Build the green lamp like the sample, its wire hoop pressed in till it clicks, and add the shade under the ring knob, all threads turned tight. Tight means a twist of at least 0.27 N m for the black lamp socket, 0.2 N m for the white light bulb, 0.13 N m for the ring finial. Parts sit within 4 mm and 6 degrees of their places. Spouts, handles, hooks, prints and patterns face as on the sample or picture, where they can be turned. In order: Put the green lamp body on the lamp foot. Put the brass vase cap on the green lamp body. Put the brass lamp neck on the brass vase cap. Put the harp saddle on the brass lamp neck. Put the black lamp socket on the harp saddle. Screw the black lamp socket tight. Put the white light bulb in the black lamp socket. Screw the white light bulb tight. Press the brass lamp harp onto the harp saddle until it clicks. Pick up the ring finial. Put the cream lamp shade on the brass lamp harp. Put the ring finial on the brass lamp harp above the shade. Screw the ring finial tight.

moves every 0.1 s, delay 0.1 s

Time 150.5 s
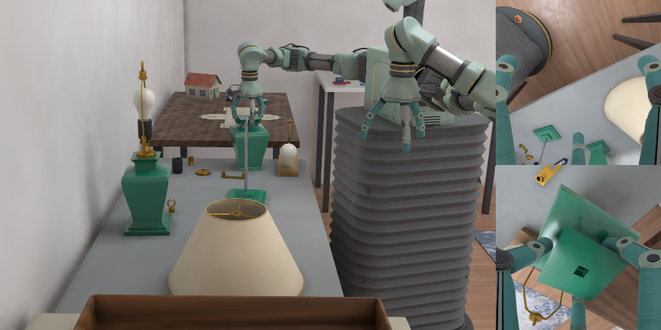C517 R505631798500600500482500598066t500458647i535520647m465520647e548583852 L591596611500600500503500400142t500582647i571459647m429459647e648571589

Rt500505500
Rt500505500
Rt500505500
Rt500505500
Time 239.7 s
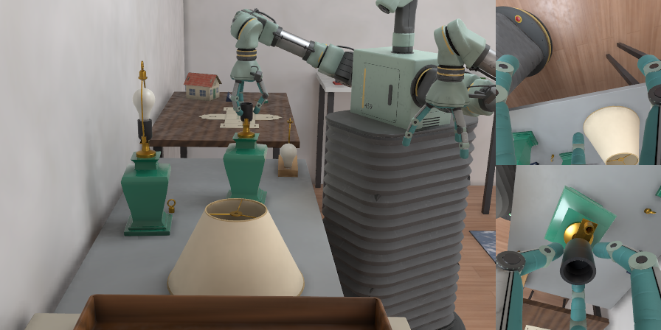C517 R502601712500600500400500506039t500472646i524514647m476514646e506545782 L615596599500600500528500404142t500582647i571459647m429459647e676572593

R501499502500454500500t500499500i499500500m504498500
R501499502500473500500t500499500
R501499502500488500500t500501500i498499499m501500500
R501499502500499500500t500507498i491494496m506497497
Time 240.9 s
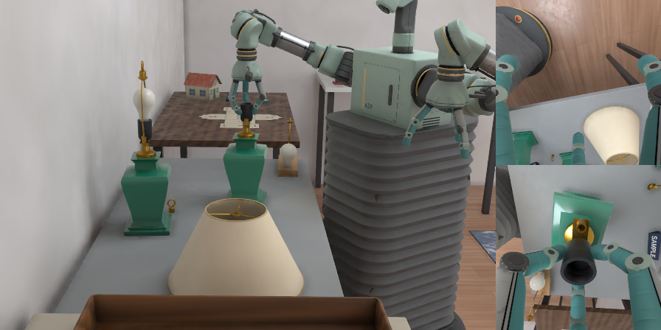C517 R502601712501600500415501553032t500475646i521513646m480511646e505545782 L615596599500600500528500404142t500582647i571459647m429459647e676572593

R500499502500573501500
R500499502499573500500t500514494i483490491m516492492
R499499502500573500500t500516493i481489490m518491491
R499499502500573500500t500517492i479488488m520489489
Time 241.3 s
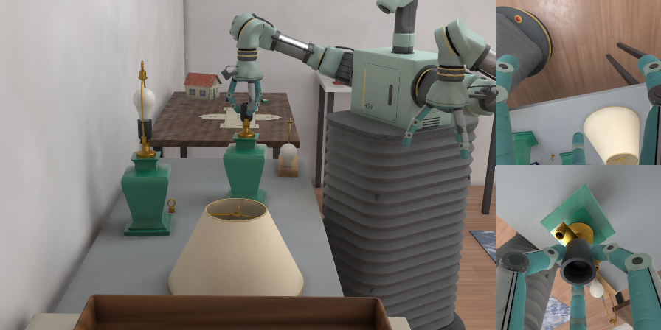C517 R502601712500600500481500598032t500475646i521513646m480511646e504549782 L615596599500600500528500404142t500582647i571459647m429459647e676572593

R499499502500573500500i479488489
R499499502500573501500
R499499502500573501500
R499499503500573500500
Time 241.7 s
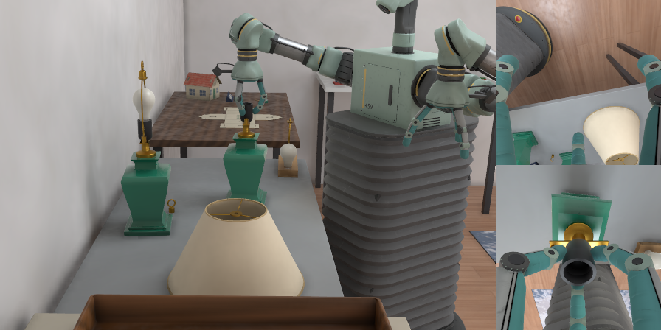C517 R502601711500600500560501580032t500476646i520514646m480511646e503552782 L615596599500600500528500404142t500582647i571459647m429459647e676572593

R500499503500572500500
R500499503500572500500
R500499503500573500500
R500499503500573500500
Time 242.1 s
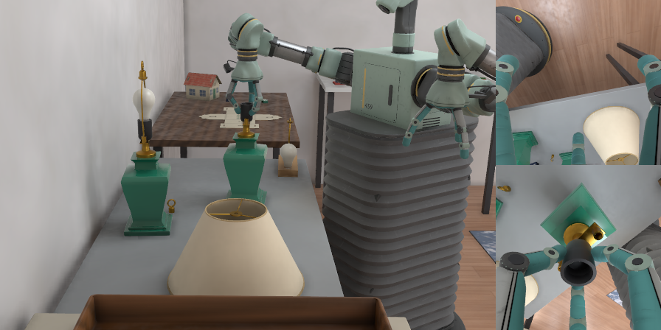C517 R502601711500600500599500511032t500476646i520514646m479511646e502556781 L615596599500600500528500404142t500582647i571459647m429459647e676572593

R500499503500573500500
R500499503501573500500t500516493i481486489m521490489
R500499502500573500500
R500499502500573500500
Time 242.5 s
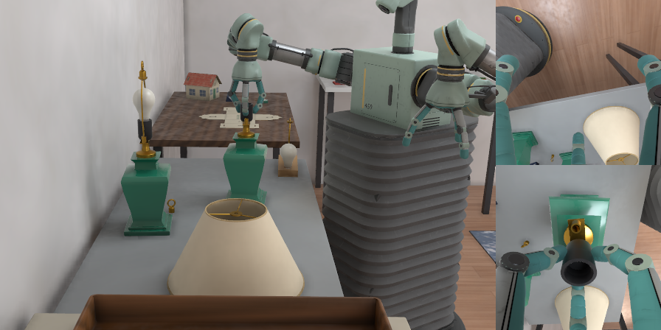C517 R502601711500600500576501435032t500476646i520514646m480511646e501559780 L615596599500600500528500404142t500582647i571459647m429459647e676572593

R501499503500573500500
R501499503500572499500
R501499503500572499500
R501499502500569500500
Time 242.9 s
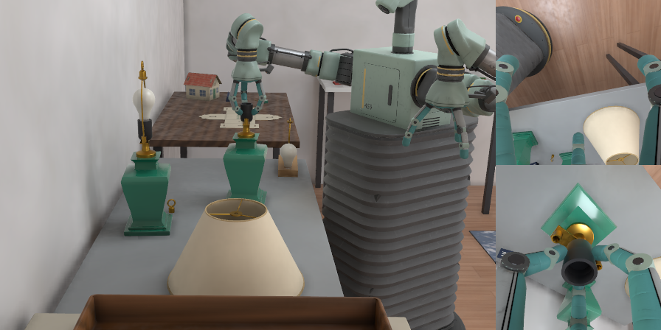C517 R501602711500600500503500400032t500477646i521514646m480512646e500564779 L615596599500600500528500404142t500582647i571459647m429459647e676572593

R501499502500557500500
R501499502500540500500
R501499502500522500500t500514494i480488490m517489491
R501499502500510500500t500512495i482489491m515490492
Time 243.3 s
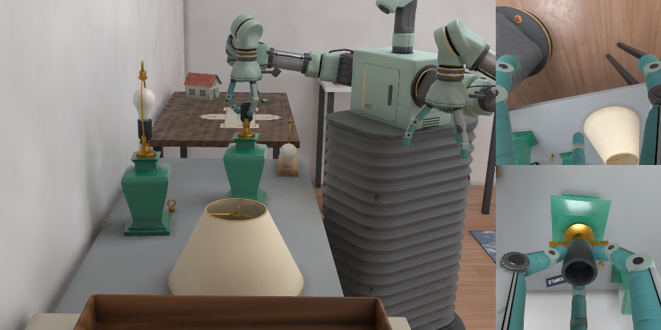C517 R501602712500600500445500417032t500477646i521514646m481512646e499568777 L615596599500600500528500404142t500582647i571459647m429459647e676572593

Rt500510496i484490493m513491494
hold
Rt500511495i483489492m515491493
Rt500512495i482489491m516490492
R501499502500499500500t500506498i491494497m508495497
R501499502500498500500t500499500i500500501m500500501
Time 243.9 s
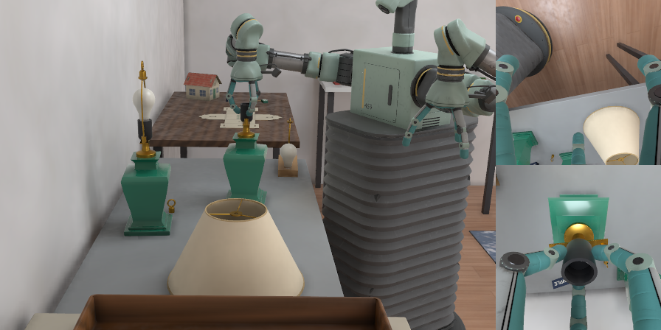C517 R502602712500600500441500420032t500476646i521514646m480512646e499568777 L615596599500600500528500404142t500582647i571459647m429459647e676572593

R501499502500497500500t500498500i501501500m499501500
R501499502500495500500t500497500i502501500m498501500
R501499502500482500500t500497500i503501499m498501499
R500498501500461500500t500498500e501494500
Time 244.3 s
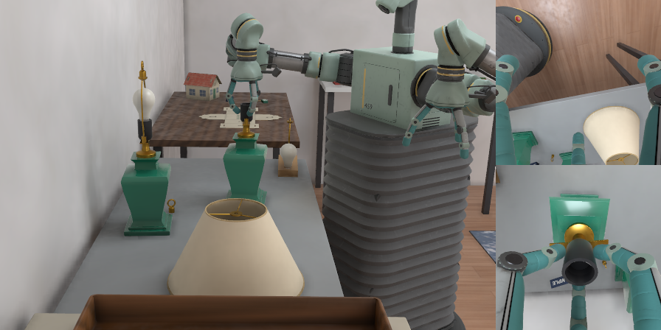C517 R502601712500600500444500417038t500473646i523516647m478513646e499568777 L615596599500600500528500404142t500582647i571459647m429459647e676572593

R500498501500442500500
R500499501500432500500
R501499501500429500500t500499500i501499500m498501500
R501499501500428500500
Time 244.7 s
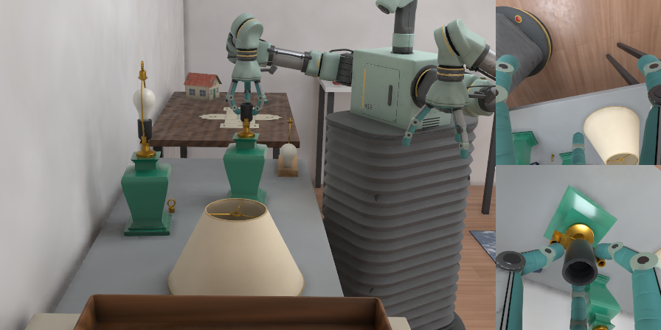C517 R502601712500600501503501400041t500472646i525516646m477514646e500565778 L615596599500600500528500404142t500582647i571459647m429459647e676572593

R500498501500427500500
R500499502500427500500t500499500
R500499502500428500500m499500500
R501499502500428500500
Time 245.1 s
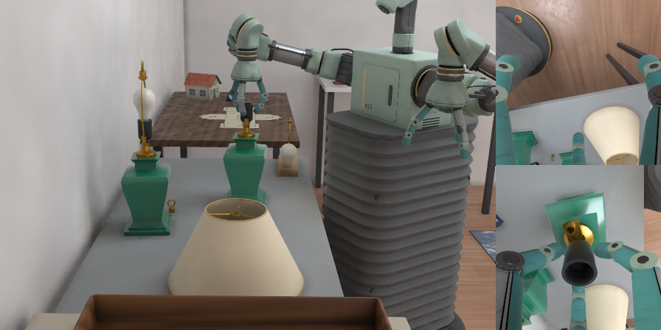C517 R502601712500600501575501434043t500471646i526515646m475515646e501560780 L615596599500600500528500404142t500582647i571459647m429459647e676572593

R501499501500428500500
R501499501500428500500
R501499501500428500500
R500499502500428500500
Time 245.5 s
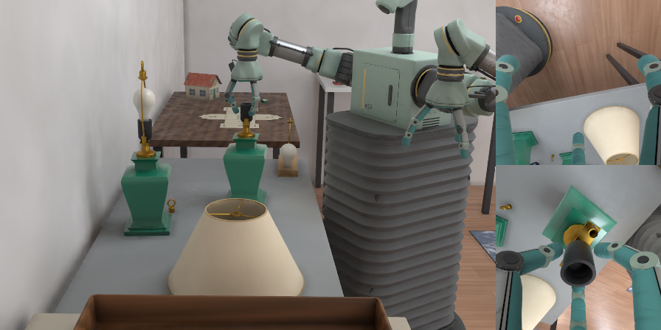C517 R502601712499600500600500510043t500470646i526515646m475515646e502555781 L615596599500600500528500404142t500582647i571459647m429459647e676572593

R500498502500428500500
R500499502500428500500
R501498501500427500500
R501499501500427500500
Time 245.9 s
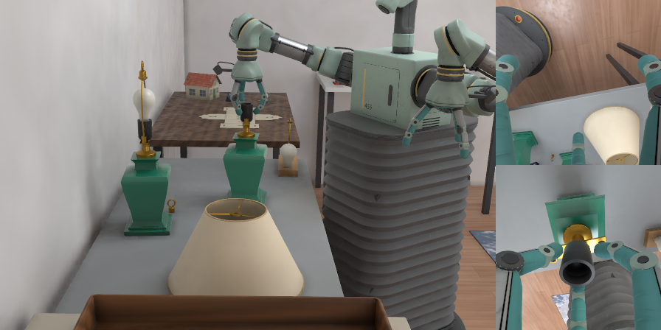C517 R502601712499600500561500579043t500470646i526515646m475515646e503551782 L615596599500600500528500404142t500582647i571459647m429459647e676572593

R501499501500427500500
R500499502500428500500
R500499502500428499500
R500499502500428499500
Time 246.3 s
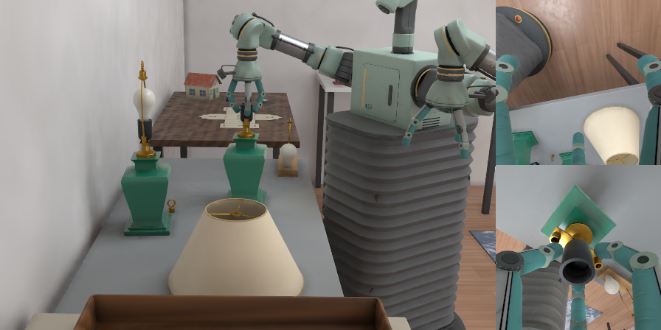C517 R502601712499600500483500598043t500470646i526515646m475515646e504548782 L615596599500600500528500404142t500582647i571459647m429459647e676572593

R501499501500428499500
R501499501499428500500
R501499501499428500500
R500499502500427500500
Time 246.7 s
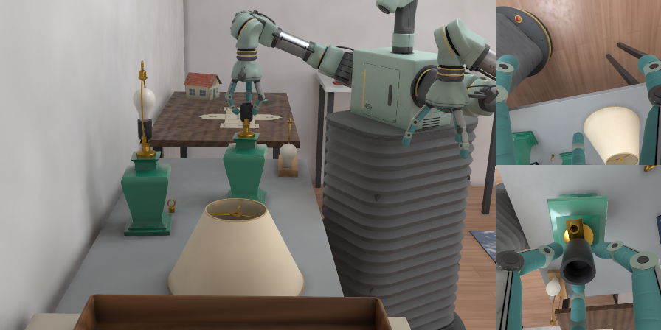C517 R502601712500600500416500555043t500470646i526515646m475515646e505546782 L615596599500600500528500404142t500582647i571459647m429459647e676572593

R500498502500427500500t500504500i496497500m503498500
R500498501500428500500
R500499501500441500500
R501499501500461500500t500504500i501500500m503499500
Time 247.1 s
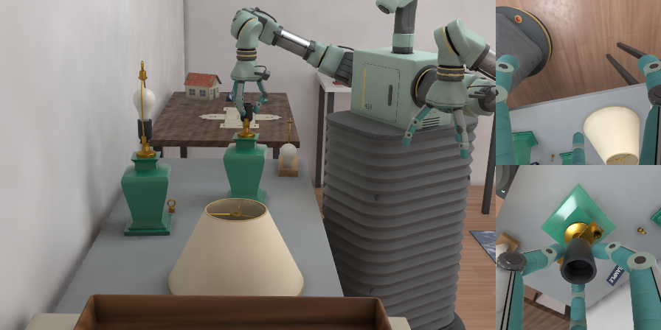C517 R502601712500600500403500476038t500473646i523514647m477513646e506544782 L615596599500600500528500404142t500582647i571459647m429459647e676572593

R501499502500480500500t500499500i501500500m503499501
Rm503499501
R500499502500508500500t500503499i495497499m503498499
R500500502500528500500t500509497i489493495m509495495
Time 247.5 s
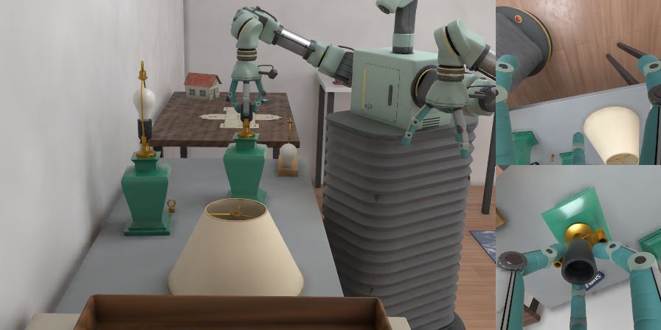C517 R502601712500600500412500452037t500473646i524514647m479512647e507543782 L615596599500600500528500404142t500582647i571459647m429459647e676572593

R501500501500548500500t500514495i483490492m515491492
R501500502500562500500i484492493m513492494
R501499502499569500500
R500499502499571500500t500511496
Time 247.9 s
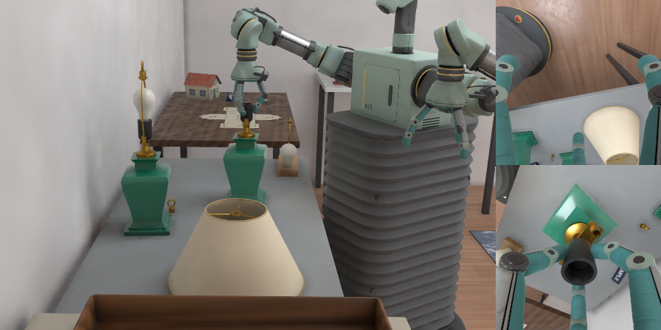C517 R502602712501600500400501502033t500476646i523512646m480512646e506544782 L615596599500600500528500404142t500582647i571459647m429459647e676572593

R500499501500572501500i484493493m513492493
R500499501500572500500t500512495i483493493e495511497
R500499501500573500500t500514494i481492492m515491492
R499499502500573500500t500515494i480491491m517490491
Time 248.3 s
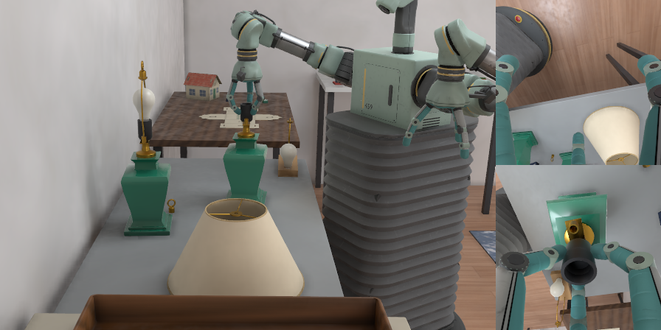C517 R502602712500600500433500574032t500476646i522512646m480511646e505546782 L615596599500600500528500404142t500582647i571459647m429459647e676572593

R499499502500573500500t500516493i480490490m518489490
R500499502500573501500t500517493i480490490m519489490
R499499502500573501500m519490490
R499499503500573500500
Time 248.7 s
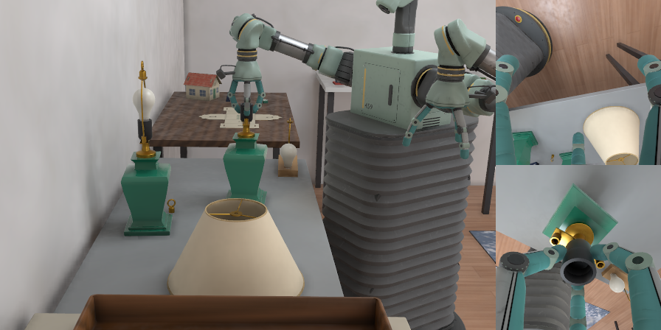C517 R502602711500600499509501600032t500476646i521512646m480511646e504550782 L615596599500600500528500404142t500582647i571459647m429459647e676572593

R499499503500573500500
R500499503500573500500
R500499503500573500500
R500499503500573500500
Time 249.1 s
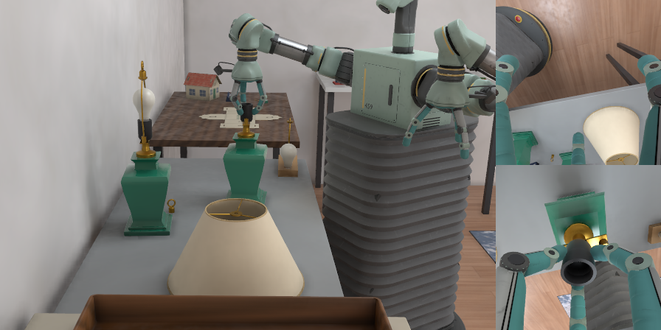C517 R502602711500600500579501561032t500476646i521513646m479511646e503553782 L615596599500600500528500404142t500582647i571459647m429459647e676572593

R500499503500573500500
R500499503501573500500
R501499503501572500500
R501499502500572500500
